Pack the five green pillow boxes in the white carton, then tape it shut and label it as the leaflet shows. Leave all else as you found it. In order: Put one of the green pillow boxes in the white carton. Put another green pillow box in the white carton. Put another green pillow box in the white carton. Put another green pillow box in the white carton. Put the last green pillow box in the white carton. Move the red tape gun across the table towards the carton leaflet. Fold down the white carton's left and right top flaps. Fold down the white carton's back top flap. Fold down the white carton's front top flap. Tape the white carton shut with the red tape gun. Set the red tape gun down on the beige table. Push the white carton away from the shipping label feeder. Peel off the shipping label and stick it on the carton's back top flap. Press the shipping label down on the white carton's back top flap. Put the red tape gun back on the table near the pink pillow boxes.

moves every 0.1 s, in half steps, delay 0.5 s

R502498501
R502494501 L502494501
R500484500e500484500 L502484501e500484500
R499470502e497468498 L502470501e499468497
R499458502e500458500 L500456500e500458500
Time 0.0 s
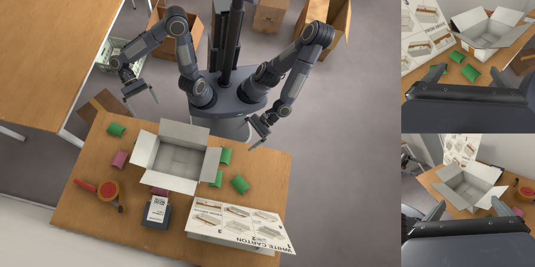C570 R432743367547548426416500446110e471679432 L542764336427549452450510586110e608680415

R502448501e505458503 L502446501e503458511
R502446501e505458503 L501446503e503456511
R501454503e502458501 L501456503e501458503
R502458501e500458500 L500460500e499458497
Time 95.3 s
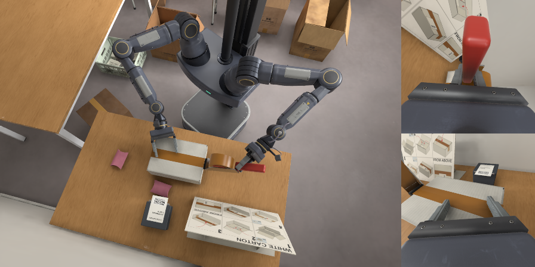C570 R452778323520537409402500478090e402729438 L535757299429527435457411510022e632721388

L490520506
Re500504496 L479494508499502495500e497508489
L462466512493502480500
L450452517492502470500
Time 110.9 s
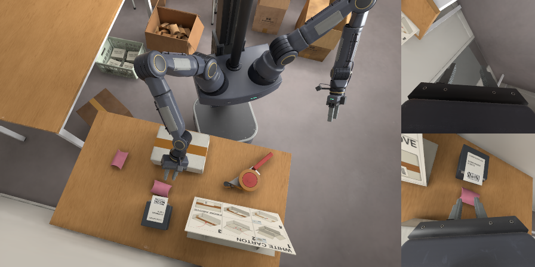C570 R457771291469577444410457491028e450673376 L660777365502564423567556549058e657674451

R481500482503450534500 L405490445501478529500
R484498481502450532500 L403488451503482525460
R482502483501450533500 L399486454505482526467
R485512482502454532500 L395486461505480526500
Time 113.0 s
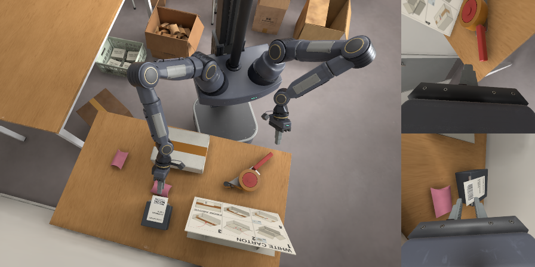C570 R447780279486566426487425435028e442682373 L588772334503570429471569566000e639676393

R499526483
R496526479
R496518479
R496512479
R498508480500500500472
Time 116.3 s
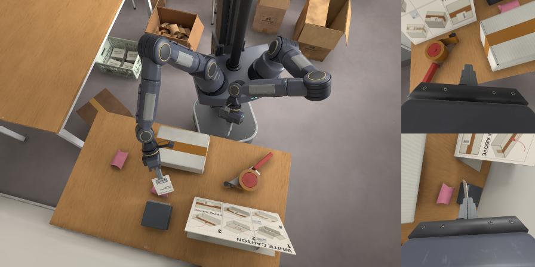C570 R451757294523576439523435428000e455662388 L520766345482573434414520546000e597692364

R514492569493460489500
R513494571492462486500
R512494573490464485500
R510496573489464484500
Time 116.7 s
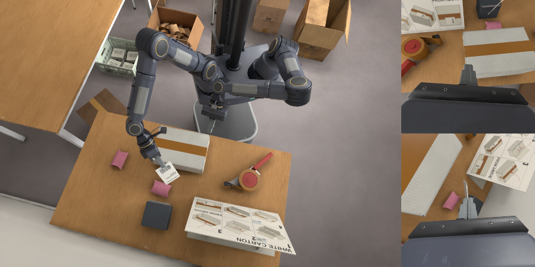C570 R453755307544574449541433438000e453662392 L501764347477571434406503535000e584696363

R510496573487464483500
R509496575484466481500
R507496574484470481500
R512500573484470481500
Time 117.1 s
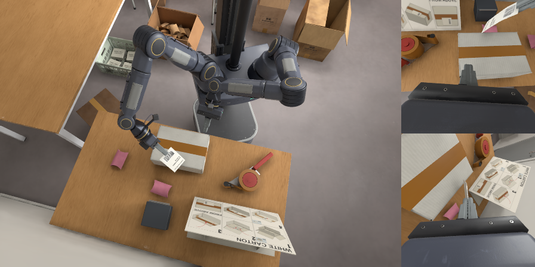C570 R456754321564566461549426454000e450663394 L499764348476571433406501534000e583696363

R520504563484474481500
R531516535488484488500
R536524510
R526516499
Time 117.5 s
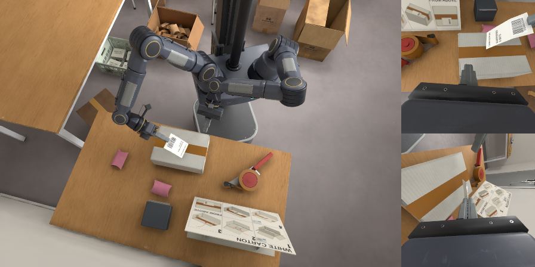C570 R457753337580553472548416476000e446666395 L499764348476571433406501534000e583696363

hold
hold
hold
R498516503
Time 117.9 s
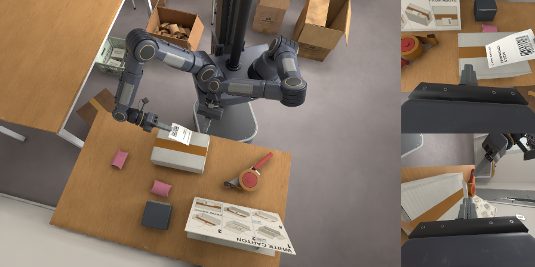C570 R462756347589542481541409491000e442669394 L499764348476571433406501534000e583696363

R494534506
R492540505
R495536504 L497500501
R496534502 L479508497
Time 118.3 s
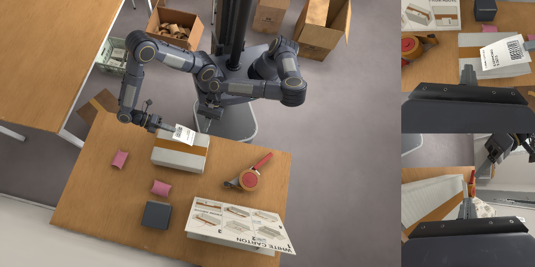C570 R464757346589542481541409491000e442669394 L499764348476571433406501534000e583696363

R495532504 L458516491
R493530503 L440522487
R493526503 L432526485
R495520504 L435528487
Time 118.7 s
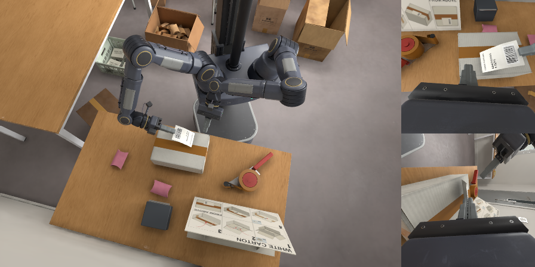C570 R463765347589542481541409491000e438674392 L499764348476571433406501534000e583696363

R497516505 L442530491
L457534498
R501500503500500500520 L473536502e471534501
R502498501 L485534505
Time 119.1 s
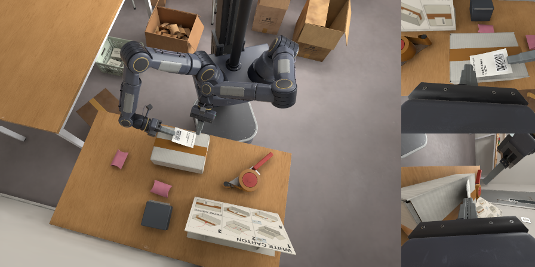C570 R461772347589542481541409491000e434679390 L487769345476571434406501534000e572701363

L495528504
L501516503
L502512504502500501500
hold
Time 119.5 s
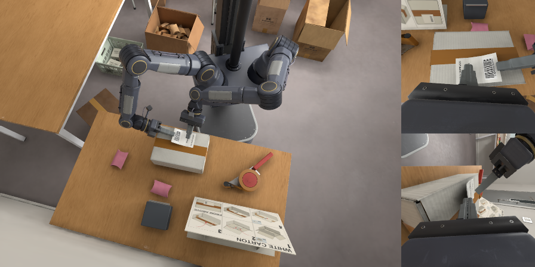C570 R461774348589542481541409491000e433681389 L477776343476571433406501534000e562708364

hold
L503512502
hold
hold
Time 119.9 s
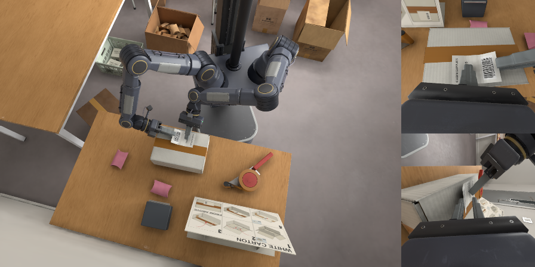C570 R461774347589542481541409491020e433681389 L476778343476570433406500534000e561710364

hold
R480496507
R459494510
R451498512
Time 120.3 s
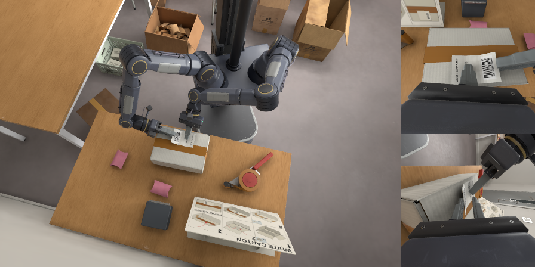C570 R461774347589542481541409491020e433681389 L476778343475570433406500534000e561710364

R455502513 L502512504504500498540
R468510511 L502512504504500498540
R480516507 L502512504503500499540
R492518502 L502512504503500499540
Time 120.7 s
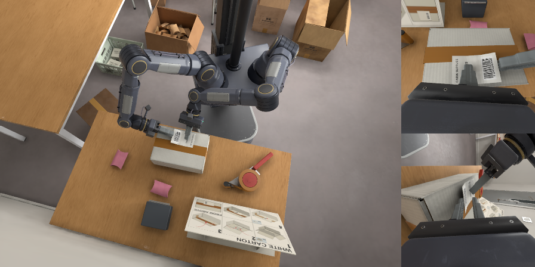C570 R456774348589542481541409491020e432682390 L476778343475570433406500534000e561710364

R499514502 L502512504503502499540
L500514504504502498540
L498512503502500497540
L492512505503500499540
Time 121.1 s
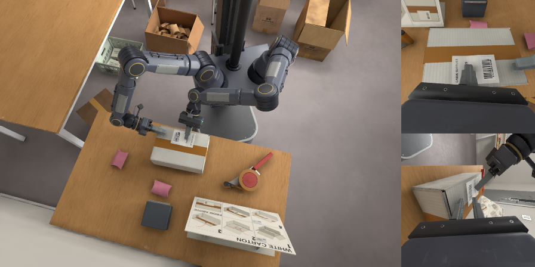C570 R449776350589542481541409491020e430686390 L476778343476570433406500534000e561710364

L491512504503500499535
L490512506
L490512506
L492512505
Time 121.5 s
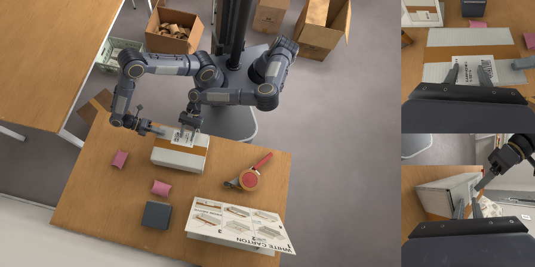C570 R449776350589541481540409492017e429687390 L475778344475570433406500534059e561710365

L495512504
hold
hold
hold
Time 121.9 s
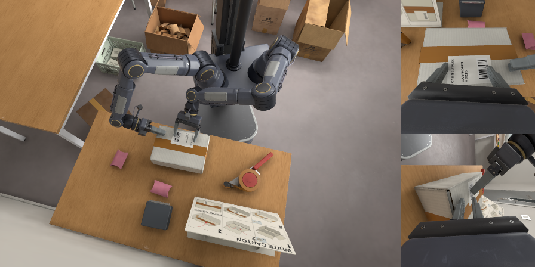C570 R449776350589541481540409492017e429687390 L473778344475570433406500534094e558711366

R503484499 L505488503
R511460497503500507500 L512466503
R545450487510502511500 L546454502500498500500
R583460478517506515500 L585464502
R604472471522508518500 L608478499500496500500
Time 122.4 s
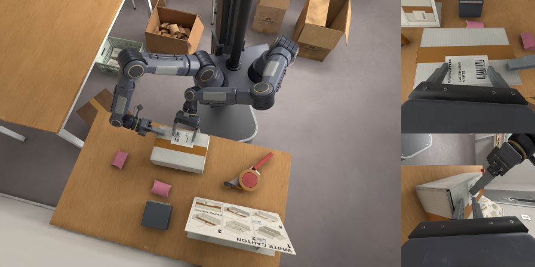C570 R449776350589541481540409492017e429687390 L472778344475570433406500534094e557711366

R605480469525508517538 L609486500e591478480
R602486470523508516500 L607490501500496500500
R604490471522508518500 L609490500498496499500
R605494472524506519500 L611490501498496499500
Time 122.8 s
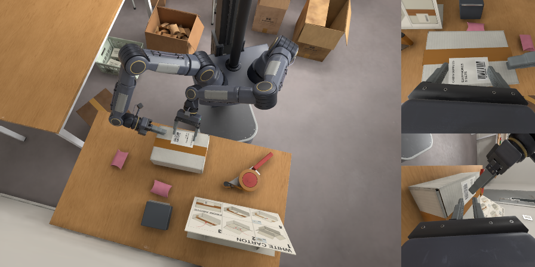C570 R454769348587546482544411486020e437676390 L478772345476570433406500533094e566704364

R606498470525506517500 L611490501
R606502468525508517500 L611490501500496500500e602482512
R602502470524508519500 L607490501e603484519
R604502471522508518500 L607488501498496499500e604480529
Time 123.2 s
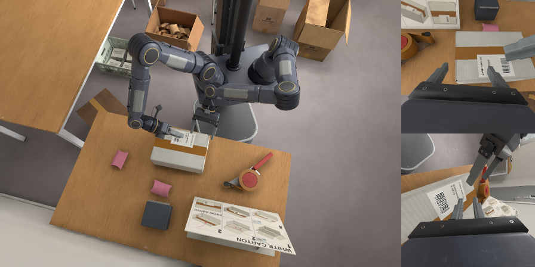C570 R477766341579560486554422469037e449665390 L501769344478570432405500531094e586699361

R604502471522508518500 L608488499498496499500
R606502470525510517500 L611490501498496499500
R606500470525510517500 L611490501500496500500
R604502471522508518500 L607490501499496502500
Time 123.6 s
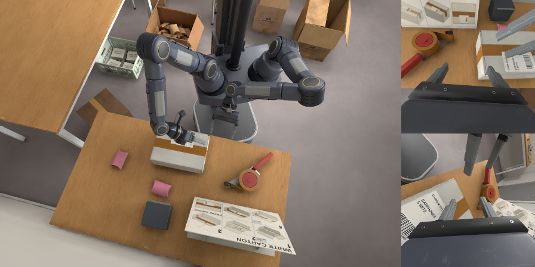C570 R499766334570571495561437453058e458662385 L525767344479570432404500529094e608694364

R605506472522508518500 L609488500e603478592
R603514473525508517500 L609490500498496499500e594476600
R603520473525508517500 L609490500e578472614
R603528473522508518500 L609490500500496500500e565468625
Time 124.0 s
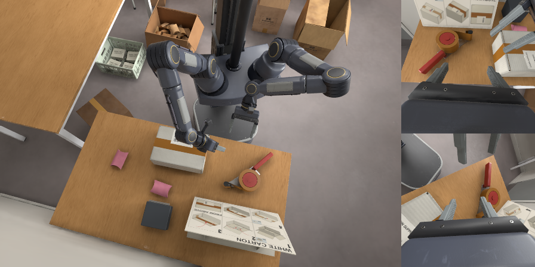C570 R522767327560580505565455439058e468663374 L548765344481569430404500527094e631689375

R598534472520508517500 L607488501
R593540474521508515500 L607488501498496499500
R585546479520508514500 L609490500498496499500
R557548490511506509500 L609490500
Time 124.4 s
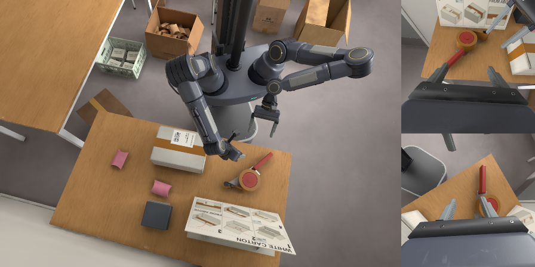C570 R544769321549585517567475430058e486669360 L571763344482569429403500524094e650683397

R526546499503502502500 L608488502499496502500
R506528501 L607488501
R500510500 L608488499498496499500
L605488500498496499500
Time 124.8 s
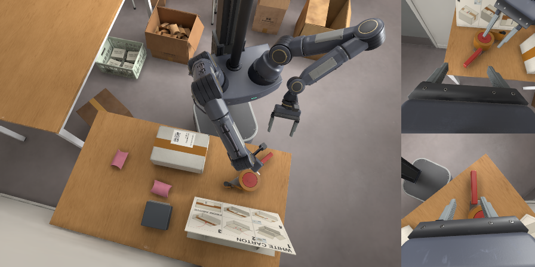C570 R565777315539587528565496424058e507681349 L594761343484568429402501522094e656675424

L607488501
L604490502500496500500
L600490500500496500500
L576492501
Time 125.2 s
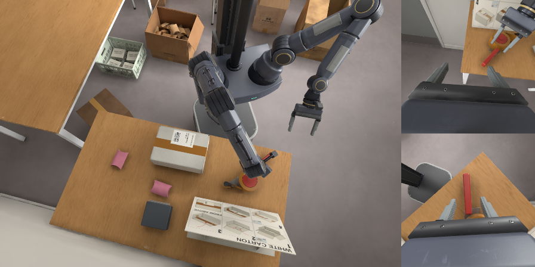C570 R571785314537587531564500423058e511686347 L617759343485568428402500520094e651667440

L556492501498498499500
L529494501
L508498502500498500500
hold
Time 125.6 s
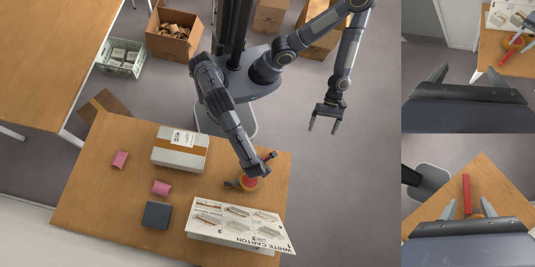C570 R571785314538587531564500423058e511686347 L640757343487567427402500518094e646663443

hold
hold
hold
R496498502 L496498502
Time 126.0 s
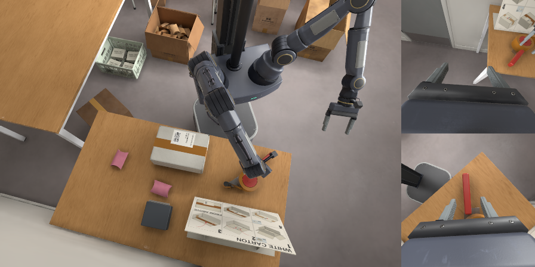C570 R571785314538587531563500423058e511686347 L651756343488567427401500517094e646663443

L495498501
hold
R497500501
hold
hold
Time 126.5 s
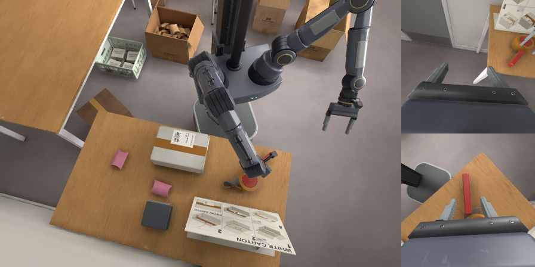C570 R571785314538587531564500423058e511686347 L651756343488567427401500516094e646663443

R501518503
R503536507500502500500
R504552509
R504556509
R505550508
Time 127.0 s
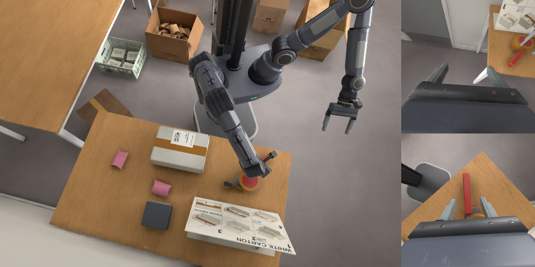C570 R570785314538587531563500423058e511686347 L650756343488567427401500516094e646663443

R504538505500502500460
R502532504500502500460
R500526504500500500460
R501516503498500499460
